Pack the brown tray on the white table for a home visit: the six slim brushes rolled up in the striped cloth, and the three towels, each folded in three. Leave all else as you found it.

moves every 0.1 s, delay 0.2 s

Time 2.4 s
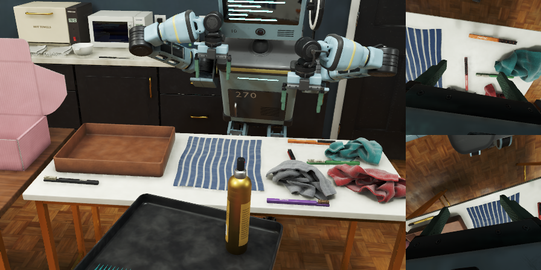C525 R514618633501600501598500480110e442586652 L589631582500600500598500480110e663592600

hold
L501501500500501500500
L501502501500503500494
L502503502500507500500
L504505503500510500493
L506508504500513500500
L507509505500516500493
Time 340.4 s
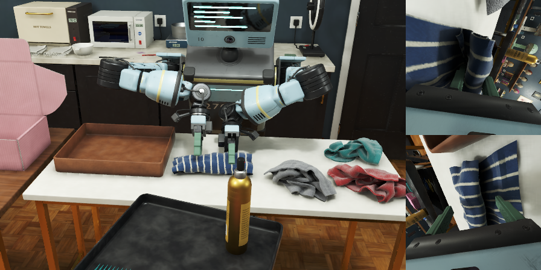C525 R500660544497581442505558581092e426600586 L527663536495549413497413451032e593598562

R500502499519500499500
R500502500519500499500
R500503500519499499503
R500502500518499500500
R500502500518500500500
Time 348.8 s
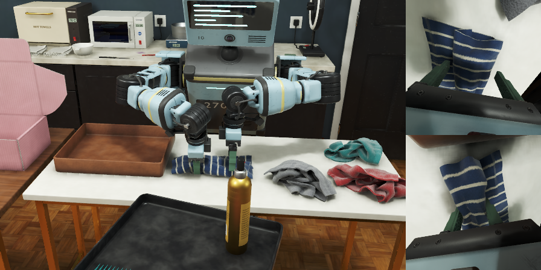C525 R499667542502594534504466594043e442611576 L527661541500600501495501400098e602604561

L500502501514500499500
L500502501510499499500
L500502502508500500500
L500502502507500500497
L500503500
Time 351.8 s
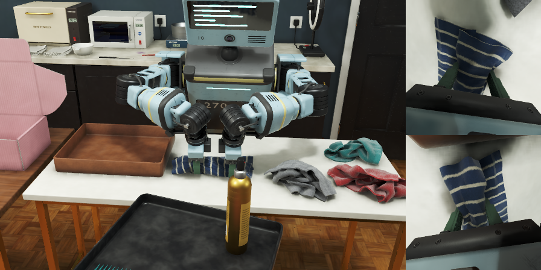C525 R499667542502594534504466594043e442611576 L527666540502594534495534406060e593613559

hold
L500500500500500500497
hold
L500500500500500500497
hold
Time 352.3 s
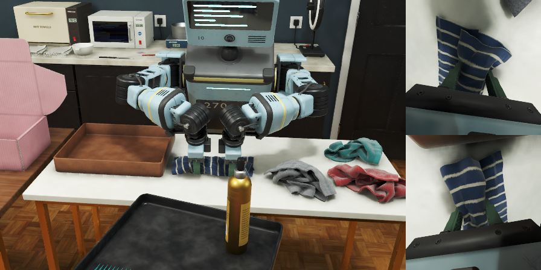C525 R499667542502594534505466594043e442611576 L527666540502594534495534406052e593613559

L500500500500500500497
hold
L500501500500500500497
Le499497500
R500500500500500500500
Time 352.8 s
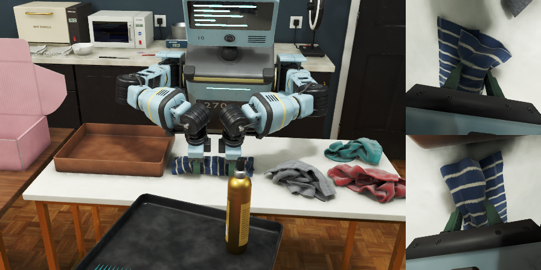C525 R499667542502594534505466594043e442611576 L527666540502594534495534406046e593613559

hold
R501500500
hold
L501502499500500500497
L500502500500500500496
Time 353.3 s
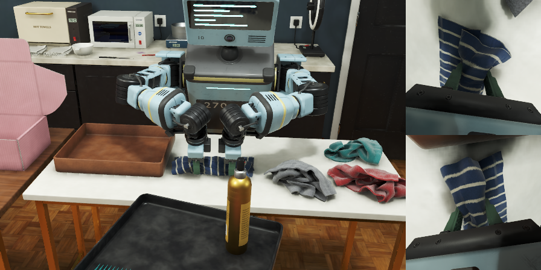C525 R499667542502594534505466594043e442611576 L527665540502594534495534406044e593612559

L500501500
hold
hold
R500500500
hold
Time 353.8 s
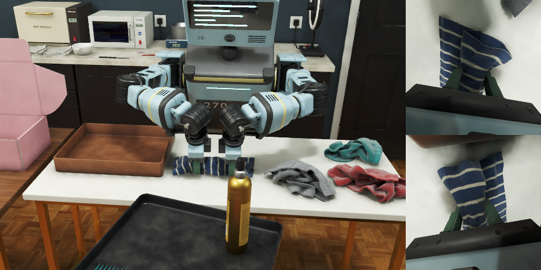C525 R499667542502594534505466594044e442611576 L527666540502594534495535406043e593612559

hold
hold
hold
R500500500
hold
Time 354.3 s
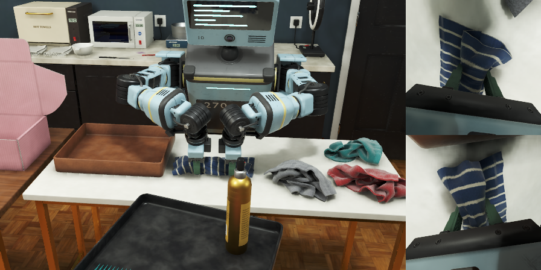C525 R499667542502594534505466594044e442611576 L527666540502594534495535406043e593612559

hold
hold
hold
hold
hold
hold
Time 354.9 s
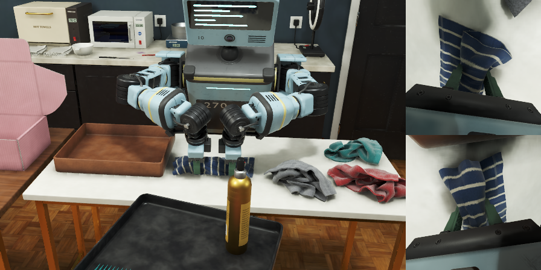C525 R499667542502594534505466594043e442611576 L527666540502594534495534406042e593612559

hold
hold
hold
hold
hold
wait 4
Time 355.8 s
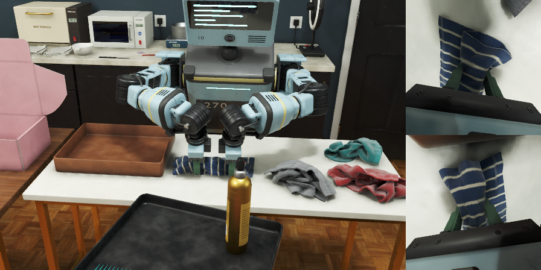C525 R499667542502594534505466594043e442611576 L527666540502594534495534406042e593612559

hold
hold
hold
hold
hold
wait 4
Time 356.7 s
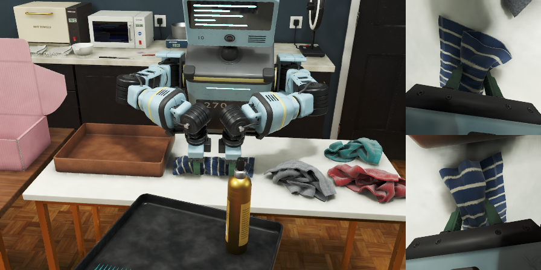C525 R499667542502594534505466594043e442611576 L527666540502594534495534406042e593612559

hold
hold
hold
L500500500500499500511
hold
hold
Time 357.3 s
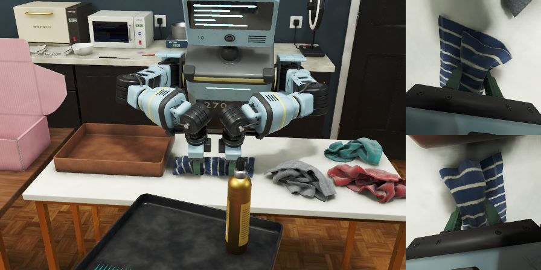C525 R499667542502594534505466594043e442611576 L527666540502594534495534406042e593612559

hold
hold
hold
hold
hold
hold
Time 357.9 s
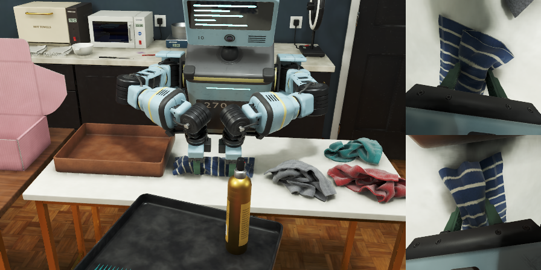C525 R499667542502594534505466594043e442611576 L527666540501594534495534406053e594612559

hold
hold
hold
hold
hold
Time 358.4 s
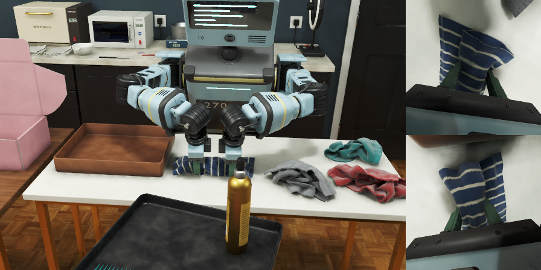C525 R499667542502594534505466594043e442611576 L527666540502594534495534406053e594612559

hold
hold
hold
hold
hold
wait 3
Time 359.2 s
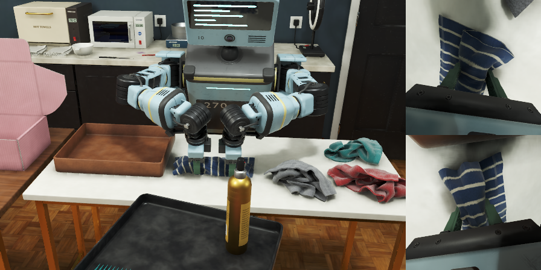C525 R499667542502594534505466594043e442611576 L527666540502594534495534406053e593612559

hold
hold
hold
hold
hold
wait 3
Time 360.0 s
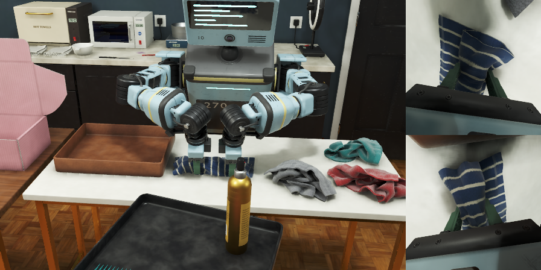C525 R499667542502594534505466594043e442611576 L527666540502594534495534406053e594612559

hold
hold
hold
hold
hold
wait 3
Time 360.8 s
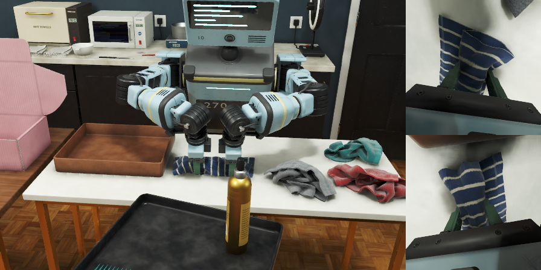C525 R499667542502594534505466594043e442611576 L527666540502594534495534406053e594612559

hold
hold
hold
hold
hold
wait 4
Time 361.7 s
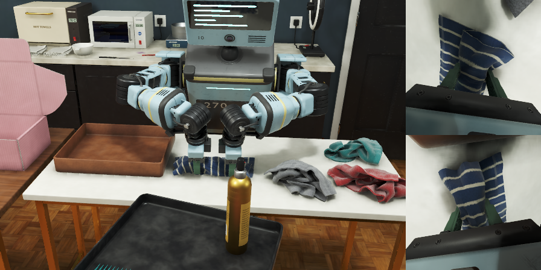C525 R499667542502594534505466594043e442611576 L527666540502594534495534406053e594612559

hold
hold
hold
L500500501498500500511
L500500502496500500500
L500500504493500500519
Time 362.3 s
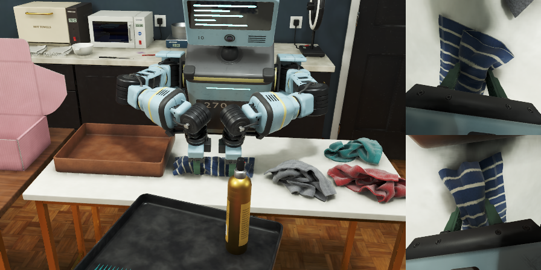C525 R499667542502594534505466594043e442611576 L527666540501594534495534406053e594612559

L500503504489500501500
L501504503487500501500
L500504502488500500500
L500504501489500500500
L500504500490500500500e507492502
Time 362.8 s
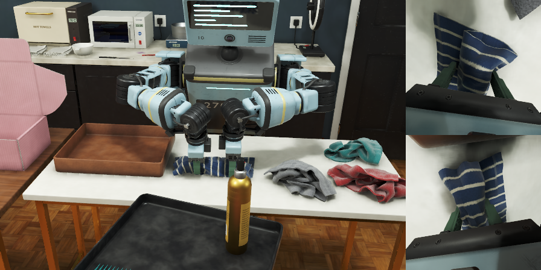C525 R499667542502594534505466594043e442611576 L527667542501599517495517402072e599609560

L500503500492500500497
L500501499496500500496
L500500497
L500500497500500500497
L500500498
